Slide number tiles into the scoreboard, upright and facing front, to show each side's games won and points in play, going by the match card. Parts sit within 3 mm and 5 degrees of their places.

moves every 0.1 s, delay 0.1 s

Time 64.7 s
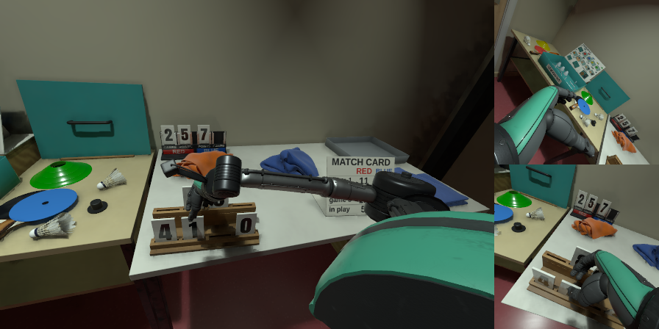C531 R469602350468594491482503598019t515530624i524563626m507564626r490540566l479539559e575558327 L364550242536523590593491465096t515512623i521394624m504394625r487393622l472396602e424602175 E458526

R500514500
R500507500t500504500i500494500m500494500
Rt500504500i500494500m500494500
Rt500504500i500494500m500494500
Rt500504500i500494499m500494499
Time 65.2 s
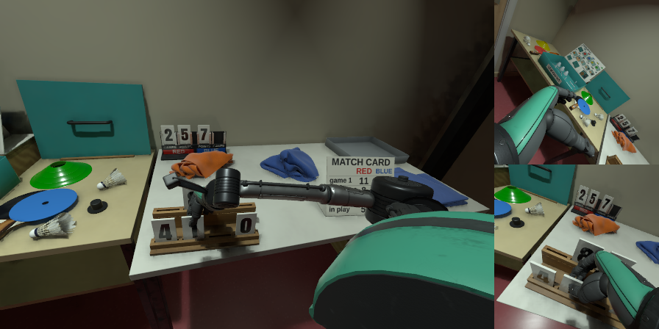C531 R469606350468594491482503598003t515536624i524554626m506554626r490540566l479539559e575560327 L364550242536523590593491465096t515512623i521394624m504394625r487393622l472396602e424602175 E458526

R500497500t500501499i499498499m500499499
R500494500t501506497i499497498m500498498r500500498l500500499
R500489500t501507498i499498499r500500497l501500497
R500484500r500500497
R500479500r500500497l501501497
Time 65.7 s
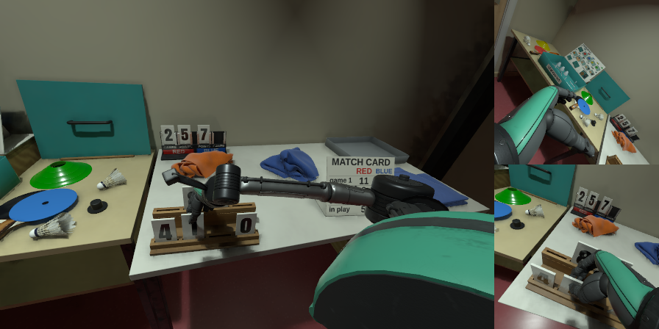C531 R469601350468594491482503598002t515537624i524553626m506554625r490540563l479539557e575559327 L364550242536523590593491465096t515512623i521394624m504394625r487393622l472396602e424602175 E458526

R501475500i499496499m500497499r500500497
R501467500l500501498e499489504
R500460500e497488505
R500455499i499497499r500501498l500501498
R500453499
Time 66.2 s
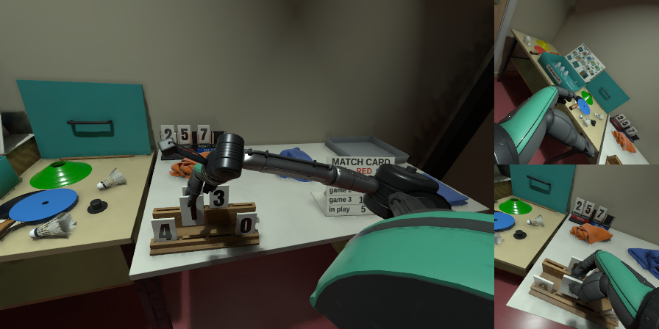C531 R469583350467594492482503598002t515537624i524553626m506554625r490540560l479540554e573554329 L364550242536523591593491465096t515512623i521394624m504394625r487393622l472396602e424602175 E458526

R500452499
R500452500
R500457500
R500463500
R500471500
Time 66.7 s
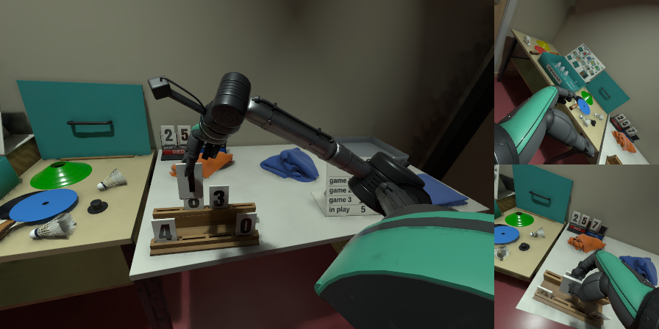C531 R469560350467594491482503598002t515537624i524553626m506554625r490541559l479541553e566551333 L364551242536523591593491465096t515512623i521394624m504394625r487393622l472396602e424602175 E458526

R500478500
R500488500
hold
hold
hold
B504497503
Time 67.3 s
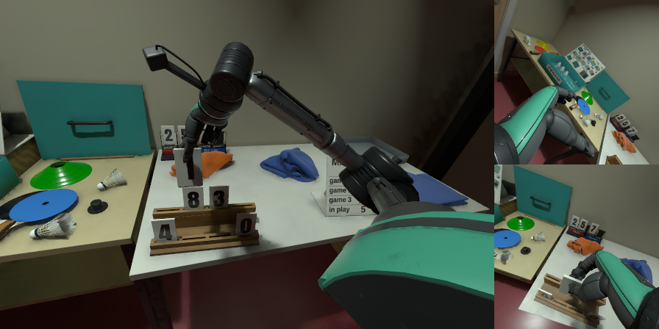C531 R469554350467594491482503598002t515537624i524553626m506554625r490541559l479541553e563550334 L364551242536523590593491465096t515512623i521394624m504394625r487393622l472396602e424602175 E458526

B511491510
B518485517
B525480523
B532476529
B536472534
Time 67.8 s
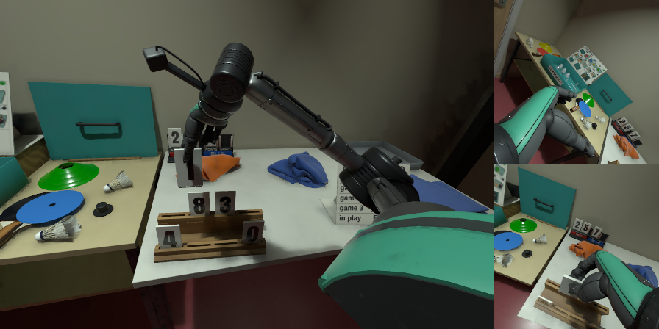C531 R469554350467594492482503598002t515537624i524553626m506554625r490541559l479541553e561550337 L364550242536523591593491465096t515512623i521394624m504394625r487393622l472396602e424602176 E458526

B539470536
B541469538
B541469538
B539469536
B536472533
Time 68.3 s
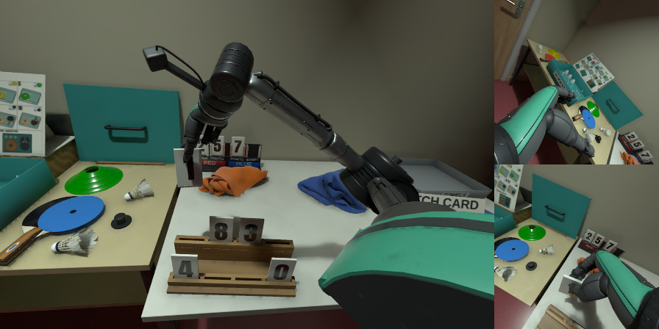C531 R469554350468594491482503598002t515537624i524553626m506554625r490541559l479541553e562550337 L364551242536523590593491465096t515512623i521394624m504394625r487393622l472396602e425602176 E458526

B531476529
B525480524
B518485517
R501498497 B511492510
hold
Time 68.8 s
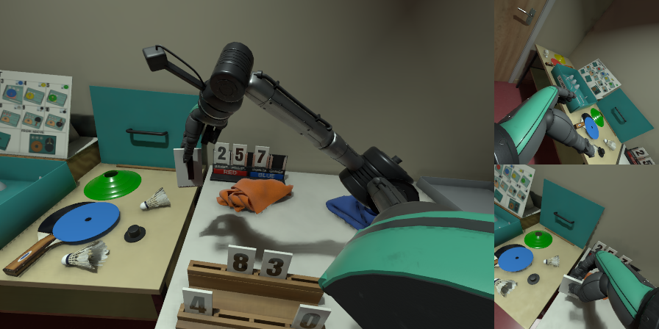C531 R469555350468594491482503598002t515537624i524553626m506554625r490541559l479541553e563550334 L364551242536523590593490465096t515512623i521394624m504394625r487393622l472396602e424602174 E458526

hold
hold
hold
hold
hold
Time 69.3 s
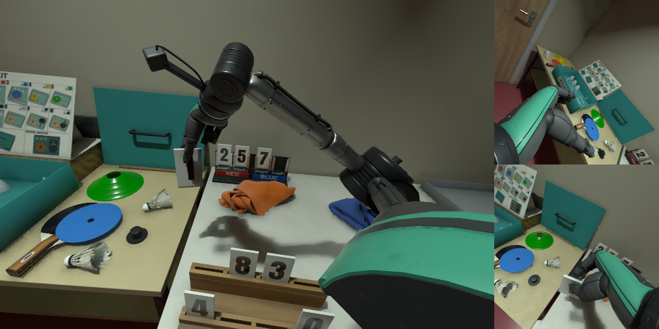C531 R469554350467594491482503598002t515537624i524553626m506554625r490541559l479541553e563550334 L364551242536523591593491465096t515512623i521394624m504394625r487393622l472396602e424602175 E458526

hold
hold
R504496504
R509494511500501500500
R517498520500502500500
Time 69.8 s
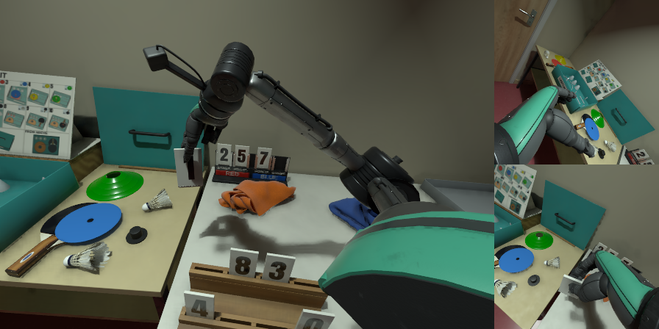C531 R470553352468594491482503598002t515537624i524553626m506554625r490541559l479541553e565550334 L364551242536523591593491465096t515512623i521394624m504394625r487393622l472396602e424602175 E458526

R524503527501503500500
R530507534501503500500
R533509538501503500500
R535510540501504501500
R535509540501504501500
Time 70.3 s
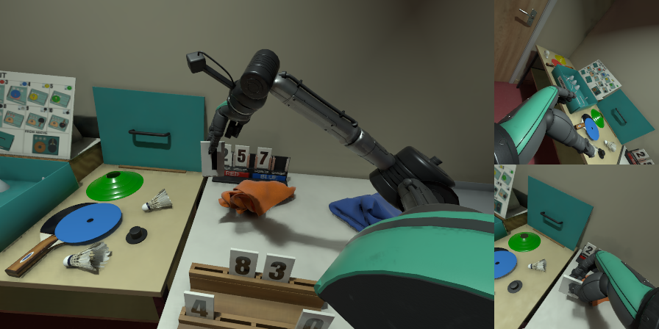C531 R484556368467594494487502599002t515537624i524553626m506554625r490541559l479541553e581544326 L364551242536523590593491465096t515512623i521394624m504394625r487393622l472396602e424602175 E458526

R534509540501504500500
R534509540501504500500
R534510540501504500500
R535510540502503500500
R535510540502503500500
